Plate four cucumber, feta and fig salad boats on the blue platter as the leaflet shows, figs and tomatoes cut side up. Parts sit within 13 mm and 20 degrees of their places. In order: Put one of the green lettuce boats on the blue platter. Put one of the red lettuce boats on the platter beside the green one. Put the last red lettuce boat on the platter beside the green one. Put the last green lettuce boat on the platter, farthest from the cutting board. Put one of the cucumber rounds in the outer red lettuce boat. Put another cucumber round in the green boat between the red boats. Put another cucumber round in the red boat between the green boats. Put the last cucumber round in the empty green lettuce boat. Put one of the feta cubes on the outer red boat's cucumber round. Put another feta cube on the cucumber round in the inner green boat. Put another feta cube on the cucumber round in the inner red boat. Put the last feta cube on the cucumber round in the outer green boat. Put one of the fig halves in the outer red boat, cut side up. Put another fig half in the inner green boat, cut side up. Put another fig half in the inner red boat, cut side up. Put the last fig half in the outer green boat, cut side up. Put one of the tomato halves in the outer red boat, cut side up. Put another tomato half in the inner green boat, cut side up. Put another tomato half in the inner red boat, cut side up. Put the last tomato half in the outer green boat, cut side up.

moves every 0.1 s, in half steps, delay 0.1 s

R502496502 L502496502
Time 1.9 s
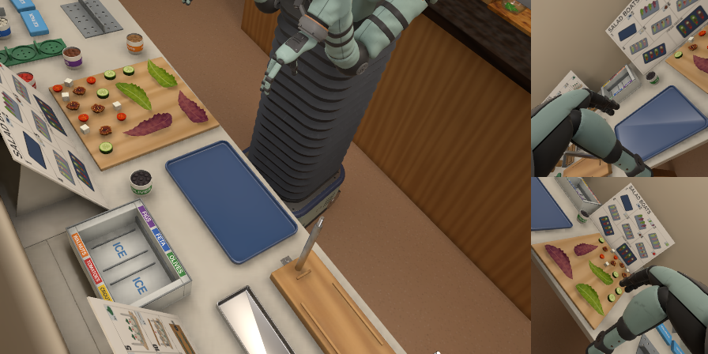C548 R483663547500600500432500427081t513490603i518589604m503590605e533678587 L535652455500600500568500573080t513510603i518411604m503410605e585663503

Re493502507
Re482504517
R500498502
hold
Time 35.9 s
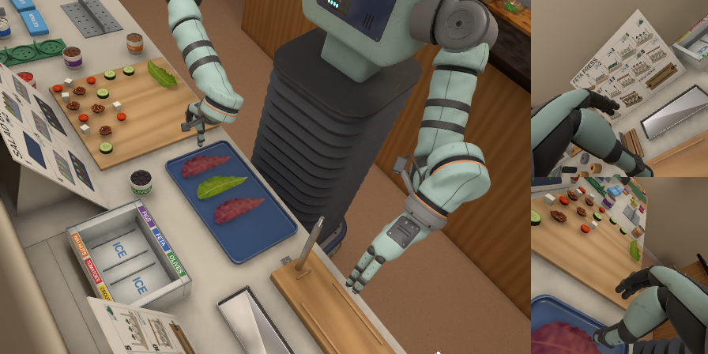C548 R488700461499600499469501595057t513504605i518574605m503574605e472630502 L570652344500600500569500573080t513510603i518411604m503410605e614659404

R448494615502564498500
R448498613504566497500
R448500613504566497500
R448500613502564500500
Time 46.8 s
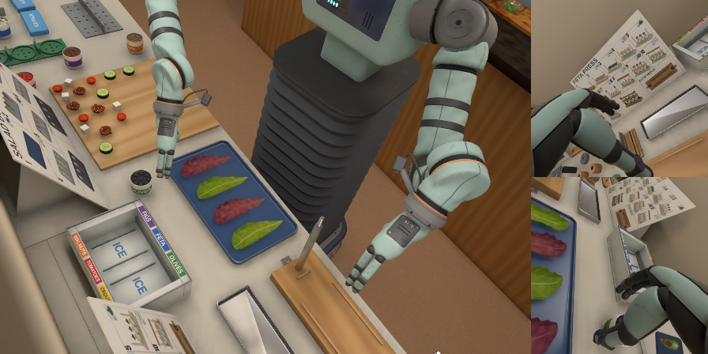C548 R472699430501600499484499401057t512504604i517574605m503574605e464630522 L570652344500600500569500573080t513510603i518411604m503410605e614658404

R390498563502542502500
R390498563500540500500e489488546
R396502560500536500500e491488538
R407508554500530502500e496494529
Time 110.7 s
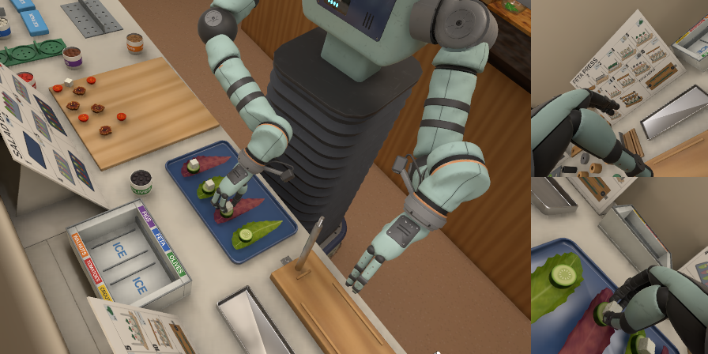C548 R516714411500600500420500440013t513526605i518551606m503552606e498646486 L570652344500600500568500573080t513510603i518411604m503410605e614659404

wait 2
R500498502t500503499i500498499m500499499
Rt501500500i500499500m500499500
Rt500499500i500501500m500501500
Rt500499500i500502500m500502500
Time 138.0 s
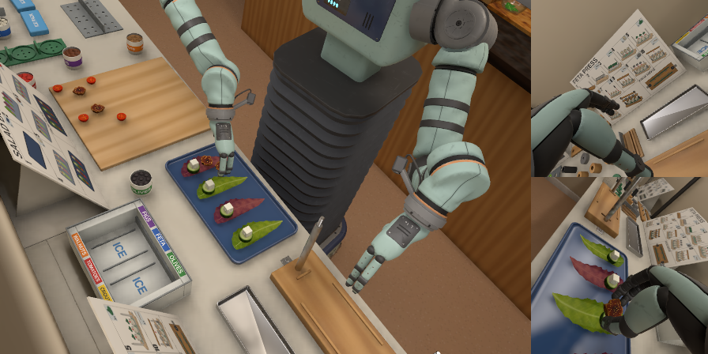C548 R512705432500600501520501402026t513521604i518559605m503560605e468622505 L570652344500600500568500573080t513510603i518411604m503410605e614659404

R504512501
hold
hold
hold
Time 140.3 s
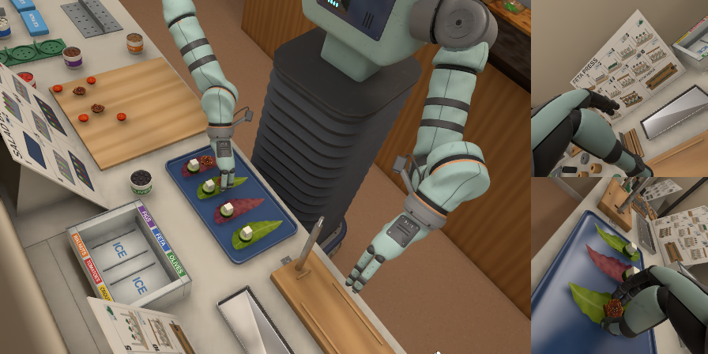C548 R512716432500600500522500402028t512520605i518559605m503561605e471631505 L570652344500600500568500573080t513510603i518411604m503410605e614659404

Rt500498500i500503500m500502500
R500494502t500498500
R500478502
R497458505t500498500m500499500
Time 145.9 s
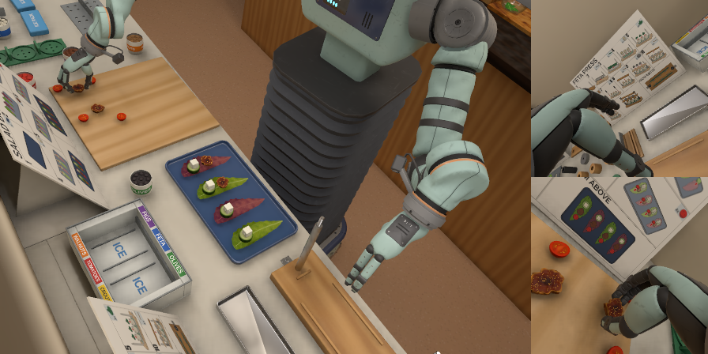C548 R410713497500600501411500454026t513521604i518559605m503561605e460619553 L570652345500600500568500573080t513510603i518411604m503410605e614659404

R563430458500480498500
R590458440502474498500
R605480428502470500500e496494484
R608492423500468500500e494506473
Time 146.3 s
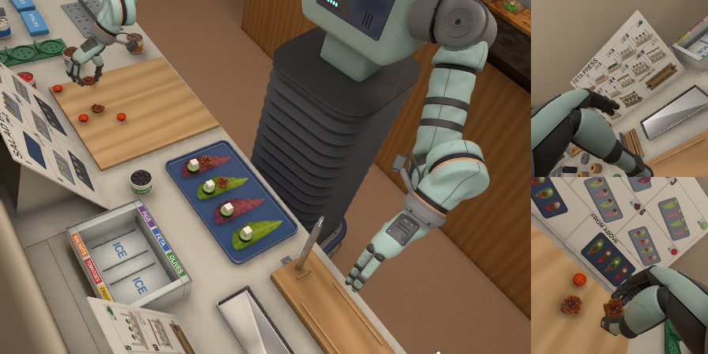C548 R422700488500600500418500442026t513521604i518558605m503560605e460611557 L570651345500600500568500573080t513510603i518411604m503410605e614659404

R608496425500466498500e495514466
R610498425500462498500e494514460
R608498425500460498500e495518450
R608498425500460500500e496518446
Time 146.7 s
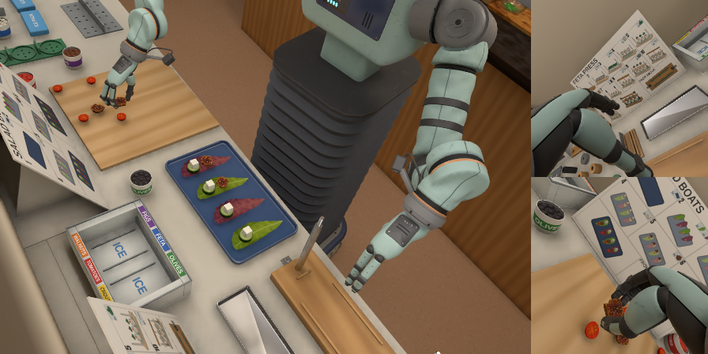C548 R449700469500600500439500420026t513521604i518558605m503560605e459614547 L570652345500600500568500573080t513510603i518411604m503410605e614659404

R610496425498460500500e499516437
R608498425500460498500
R608496425500460498500
R607496428500462500500
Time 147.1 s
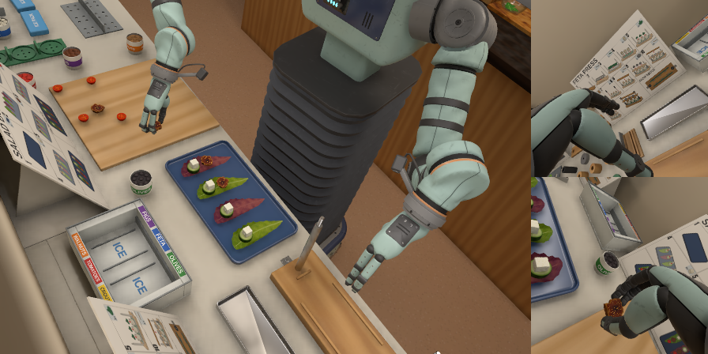C548 R473700452500600500467500406026t513521604i518558605m503560605e459618532 L570652345500600500568500573080t513510603i518411604m503410605e614659404

R608496425500462500500
R608498425500462498500e524508405
R607496428498464498500e532504402
R607496428498468500500e540504403
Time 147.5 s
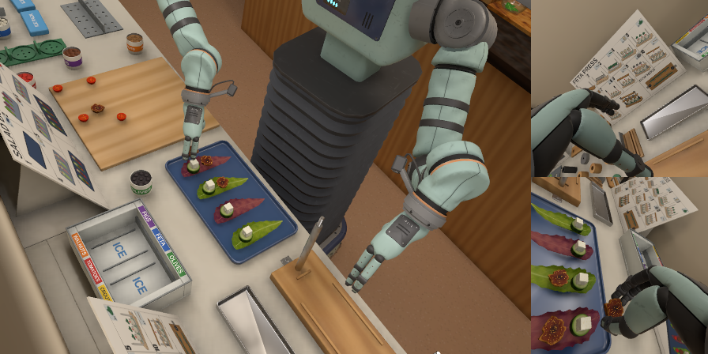C548 R497700435500600501495501400026t513521604i518558605m503560605e465621511 L570652344500600500568500573080t513510603i518411604m503410605e614659404

R605500428500470500500e551508406
R599508433500474500500e558512413
R577520448498480498500e555518431
R544534471498486498500
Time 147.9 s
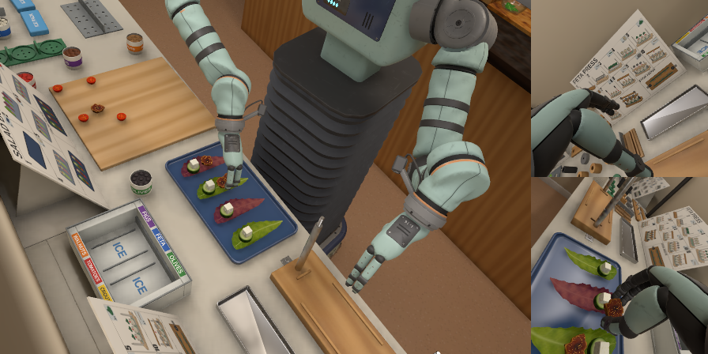C548 R520702419500600501517501401026t513521604i518558605m503560605e477623492 L570652344500600500568500573080t513510603i518411604m503410605e614659404

R517530491498492500500
R502514502
hold
hold
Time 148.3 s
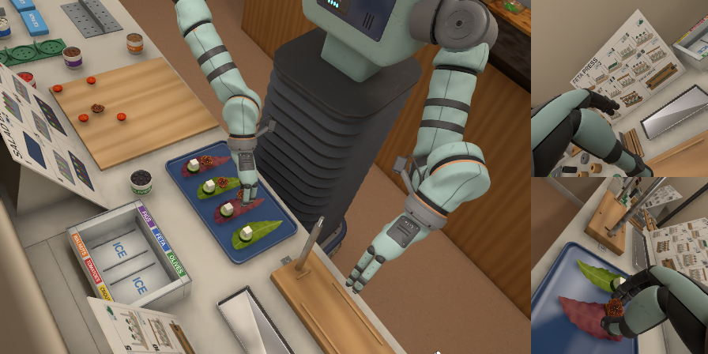C548 R524707416500600500522500403026t513521604i518558605m503560605e480626490 L570652344500600500568500573080t513510603i518411604m503410605e614659404

hold
hold
hold
R499498504
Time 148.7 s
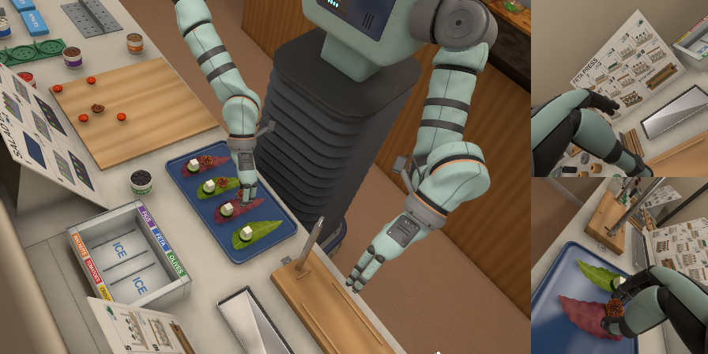C548 R524707416500600500522500403026t513521604i518558605m503560605e480626490 L570652344500600500568500573080t513510603i518411604m503410605e614659404

R497498505
R499496504
hold
hold
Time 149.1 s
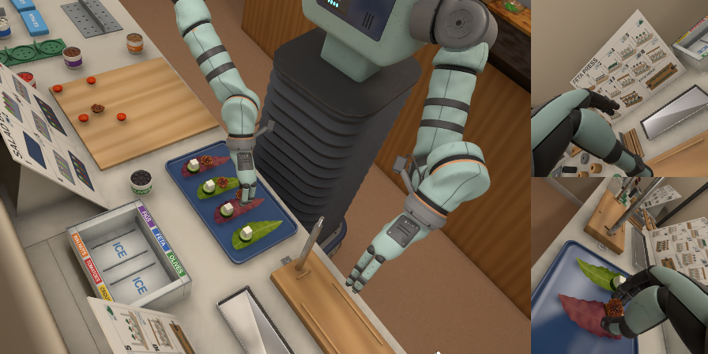C548 R523707417500600500522500402026t513521604i518558605m503560605e479626490 L570652344500600500568500573080t513510603i518411604m503410605e614659404

R500514502
R500532502
R501538504
R501534504
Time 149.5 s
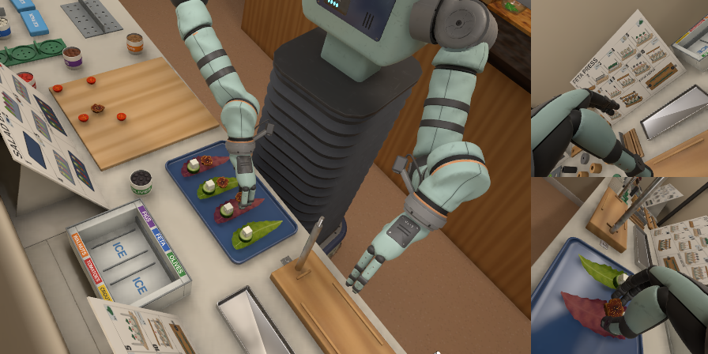C548 R523712416500600500522500402026t513521604i518558605m503560605e481631490 L570652344500600500568500573080t513510603i518411604m503410605e614659404

R499518504
hold
hold
hold
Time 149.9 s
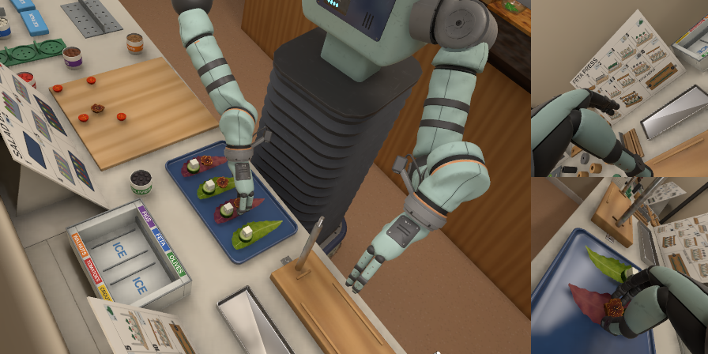C548 R523716417500600500522500402026t513521604i518558605m503560605e482633491 L570652344500600500568500573080t513510603i518411604m503410605e614659404

R500498502t500503500i499498500m500499500
R500500502t499500500i500499500m500499500
Rt500499500i500501500m500501500
Rt500499500i500502500m500502500
Rt500498500i500503500m500503500
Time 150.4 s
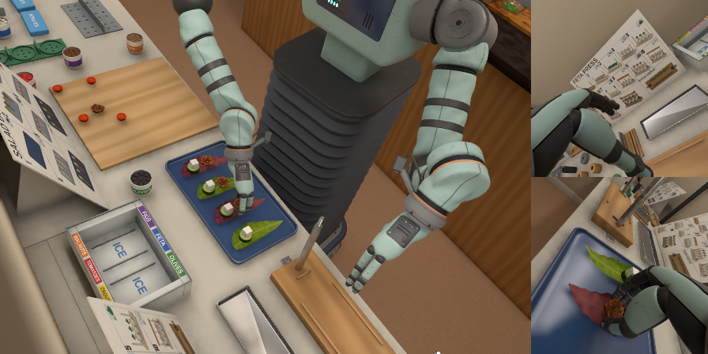C548 R523716417500600500522500402028t512519605i518559606m503561605e482633491 L570652344500600500568500573080t513510603i518411604m503410605e614659404

R500494502
R500478502i500502500
R497458505500502498500i500502500m500499500
R482436515500510498500t501499500m500499500
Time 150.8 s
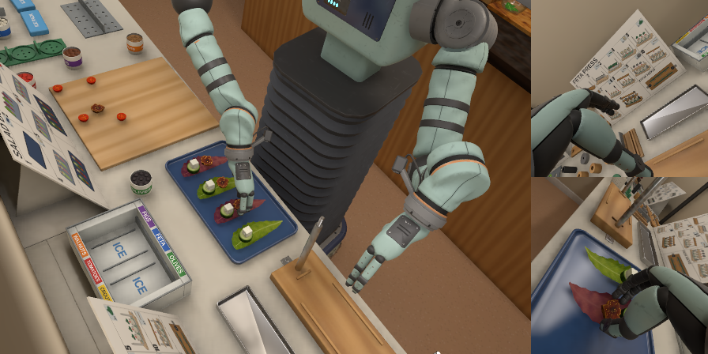C548 R523713417500600500522500402033t512518605i518562606m503563605e480630491 L570652344500600500568500573080t513510603i518411604m503410605e614659404

R462424530500520500500e456452531
R432440548500528500500t500499500
R408466564500534500500t500499500
R399486572502540500500
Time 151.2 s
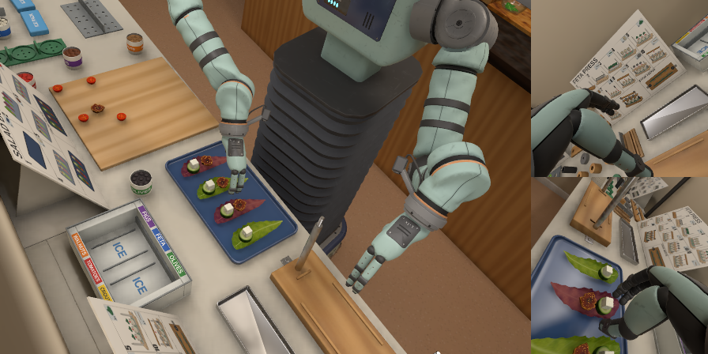C548 R512700424500600499505499400033t513517605i518563606m503562605e469623504 L570652344500600500569500573080t513510603i518411604m503410605e614659404

R395496572502544500500e462496583
R395500572500548500500e470496581
R396500574500550500500e476496580
R395498572502550500500e481494578
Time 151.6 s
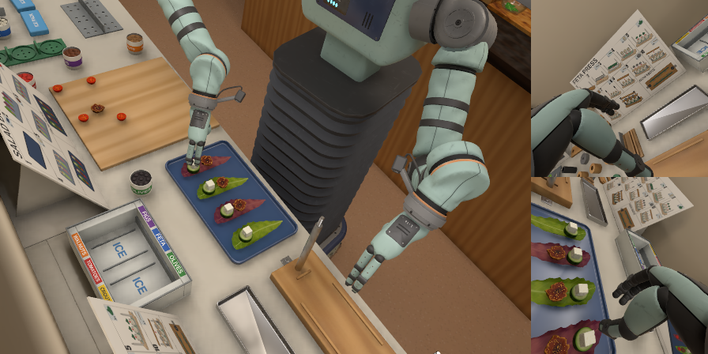C548 R492700438501600499475500403034t513516604i518563606m503562605e463623518 L570652345500600500569500573080t513510603i518411604m503410605e614659404

R395500572502550502500e488492567
R397498572500552502500e491488562
R397498572500552500500e494488557
R397500572500550500500e497488551
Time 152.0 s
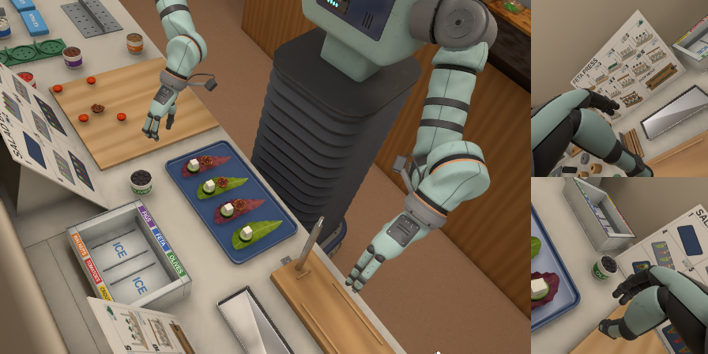C548 R468699453501600500440500420034t513516604i518563606m503562605e459620534 L570652345500600500569500573080t513510603i518411604m503410605e614659404

R397498570500548502500e499486545
R397498572502544502500e500486538
R399498570502542502500e501488532
R405502567500538502500e502490526
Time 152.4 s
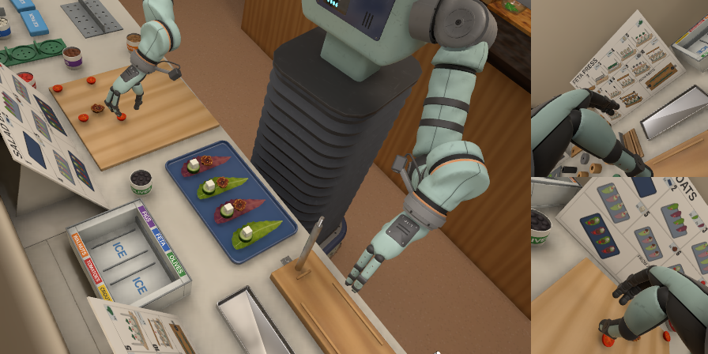C548 R442700471501600500413501450034t513516604i518563606m503562605e459616547 L570652345500600500569500573080t513510603i518411604m503410605e614659404

R414508561500530500500
R440518543500520500500
R469526523500512502500
R487518510500506502500
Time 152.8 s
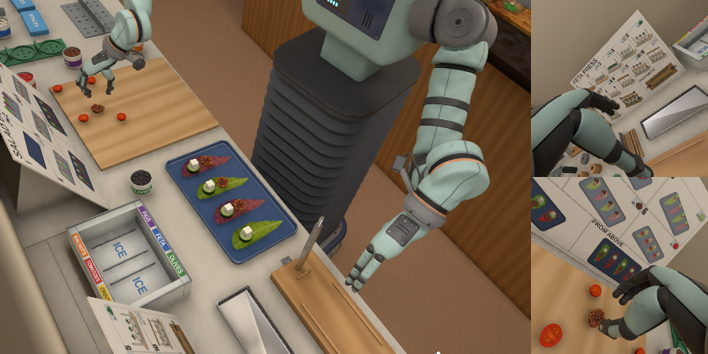C548 R426703482501600500405501469034t513516604i518563606m503562605e460618550 L570652345500600500568500573080t513510603i518411604m503410605e614659404

hold
hold
hold
hold
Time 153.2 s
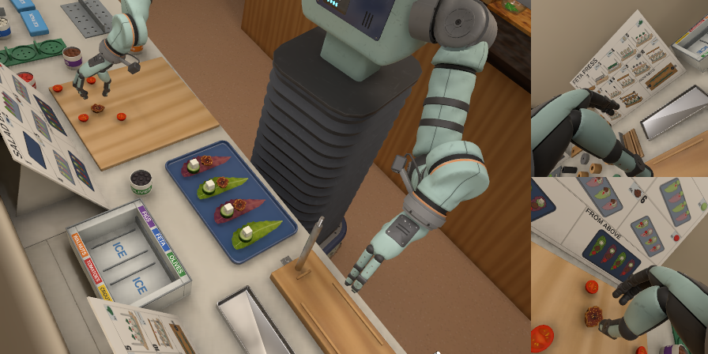C548 R425705482500600500404500470034t513516604i518563606m503562605e460618549 L570652345500600500568500573080t513510603i518411604m503410605e614658404

hold
R504496499
hold
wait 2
R502508502t500495500i500504500m500505500
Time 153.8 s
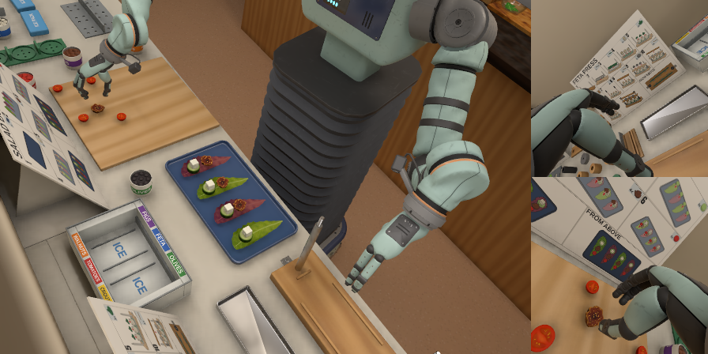C548 R425705482500600500404500470034t513516604i518563606m503562605e460618549 L570652345500600500568500573080t513510603i518411604m503410605e614658404

R502522502
R502534500
R502540500
R502536502
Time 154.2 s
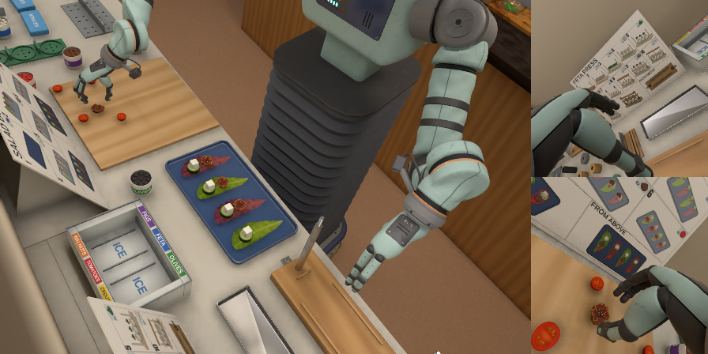C548 R425711482500600500404500470042t513512604i518567606m503567605e461623547 L570652345500600500568500573080t513510603i518411604m503410605e614658404

R500524502
R502512502
hold
hold
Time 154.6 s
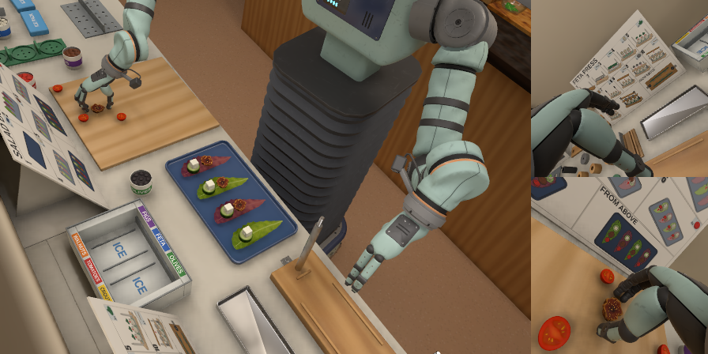C548 R425717482500600500405500470043t513512604i518567606m503567605e461626546 L570652345500600500568500573080t513510603i518411604m503410605e614658404

hold
Rt500507500i500494500m500494500
Rt500512500i500488500m500489500
Rt500509500i500491500m500491500
Rt500505499i499497499m500499499
